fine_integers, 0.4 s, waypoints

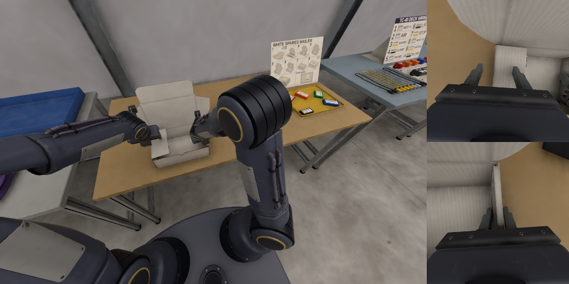R 507 -126 23, 48 -16 -86, -1 -99 17, 24. L 513 118 102, 50 -1 -87, -2 -100 0, 67. Base. Head -18 52. Camera 42 -22 598, 59 -19 -79, -31 -95 0
50709,-12552,2303,28781,474,7393,2395,51343,11817,10213,30300,-236,8141,6707,0,0,0,-3147,9075

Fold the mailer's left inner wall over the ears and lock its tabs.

50840,-12659,1647,28686,435,7670,2395,51325,11257,6867,30297,-252,8108,6208,-3,4,-3,-3143,9074
